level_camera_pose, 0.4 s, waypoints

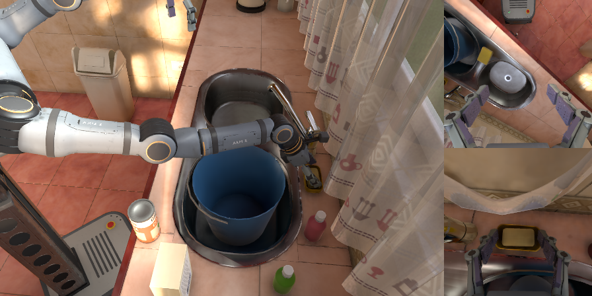R 290 762 591, 59 80 -2, -3 0 -100, 78. L -127 455 945, -1 100 0, -60 0 80, 106. Camera 1708, 0 74 67, 100 0 0
R573690398559580498497500400078 L468614486499600500440500580106

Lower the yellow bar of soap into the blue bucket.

R573692398559580498497500400078
